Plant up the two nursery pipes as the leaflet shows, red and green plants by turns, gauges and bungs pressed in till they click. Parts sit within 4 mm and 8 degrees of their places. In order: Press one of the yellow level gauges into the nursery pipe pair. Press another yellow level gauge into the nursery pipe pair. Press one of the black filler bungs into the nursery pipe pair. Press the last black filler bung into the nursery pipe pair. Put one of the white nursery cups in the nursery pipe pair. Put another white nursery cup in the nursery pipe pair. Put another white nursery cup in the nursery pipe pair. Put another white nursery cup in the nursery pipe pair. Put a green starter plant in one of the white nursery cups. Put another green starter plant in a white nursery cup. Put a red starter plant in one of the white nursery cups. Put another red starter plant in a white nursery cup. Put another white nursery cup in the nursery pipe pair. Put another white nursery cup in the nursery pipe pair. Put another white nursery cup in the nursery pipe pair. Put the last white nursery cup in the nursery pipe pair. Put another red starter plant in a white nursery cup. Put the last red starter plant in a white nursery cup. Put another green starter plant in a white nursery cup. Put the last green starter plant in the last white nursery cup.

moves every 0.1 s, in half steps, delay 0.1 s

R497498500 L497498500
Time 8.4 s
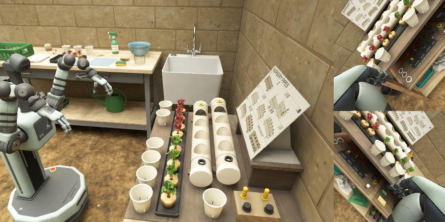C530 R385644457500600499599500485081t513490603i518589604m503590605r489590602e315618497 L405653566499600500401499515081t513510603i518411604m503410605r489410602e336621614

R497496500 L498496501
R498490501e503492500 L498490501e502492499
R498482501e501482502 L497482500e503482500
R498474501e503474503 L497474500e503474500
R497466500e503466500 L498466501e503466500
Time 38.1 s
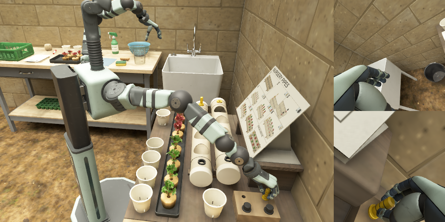C530 R598677400517598495591482463009t512528604i518551605m503549605r490545603e514602446 L482580611499600500417499444081t513510603i518411604m503410605r489410602e398549599

R489388509500498500500
R483390520500496500500
R476394531500494500500
R470402545500492500500
R463410558500490500500
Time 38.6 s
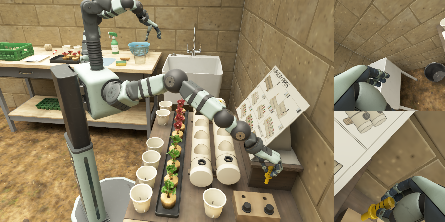C530 R596651405518598496592482466009t512528604i518551605m503549605r490545603e509581451 L481580611499600500417499444081t513510603i518411604m503410605r489410602e398549599

R458424571500486500500
R457432579500484500500
R455444586498484501500
R457454590498484501500
R459462596500482500500
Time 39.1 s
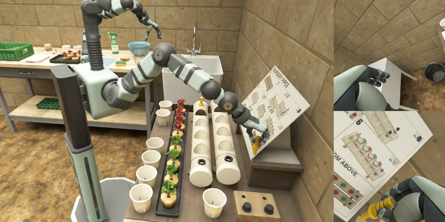C530 R586631424518598497596482477009t512528604i518551605m503549605r490545603e498561465 L481580611499600500417499444081t513510603i518411604m503410605r489410602e398548599

R460468601500480500500
R461474602500480500500
R466478604500480500500
R470482606500480500500
R472488606500480500500
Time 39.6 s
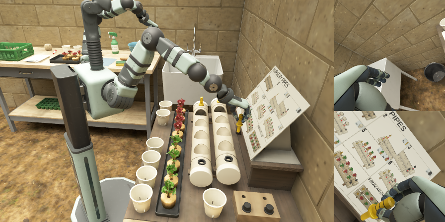C530 R577624451519598500598481494009t512528604i518551605m503549605r490545603e487551480 L481580611499600500417499444081t513510603i518411604m503411605r489410602e398548599

R477492607500480500500
R479494608500480500500t503514495m501496498
R482496608500480500500
R486498610500480500500
R491500609500480500500
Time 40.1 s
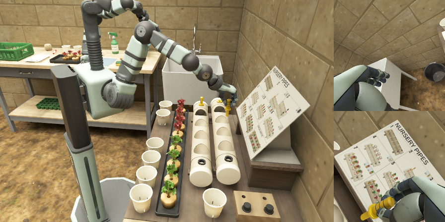C530 R572622480519598503597481513009t513528604i518551605m504548604r490545603e479549493 L481580611499600500417499444081t513510603i518411604m503410605r489410602e398548599

R495502607500480500500
R501502608500480500500
R504504608500480500500
R508506607500480500500
R511508607500480500500e517524541
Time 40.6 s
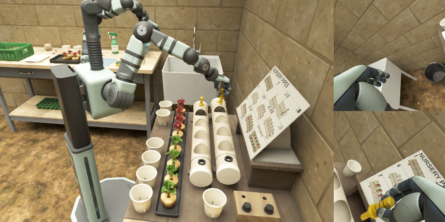C530 R572623509518598506593481530009t513528604i518551605m504548604r490545603e477551504 L481580611499600500417499444081t513510603i518411604m503410605r489410602e398548599

R512512606500480500500
R515514606500480500500
R521516604502480499500
R525520603502480499500
R525528600502482499500
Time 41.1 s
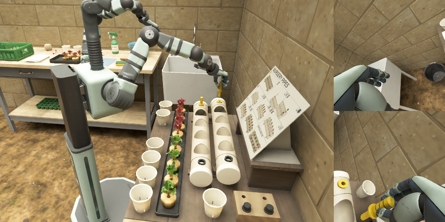C530 R576626539516598509586481547009t513528604i518551605m504548604r490545603e483558513 L481580611500600500417499444081t513510603i518411604m503410605r489410602e398548599

R527536596500484500500
R526546586500484500500
R523556573502486499500
R515556548502490499500
R508548525
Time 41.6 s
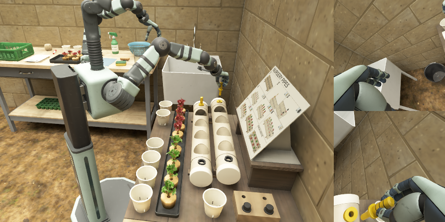C530 R583637563514598512578482560009t513528604i518551605m504548604r490545603e495571519 L481580612499600500417499444081t513510603i518411604m503410605r489410602e398548599

R501526507
hold
R497498497500500497500
hold
R499498498
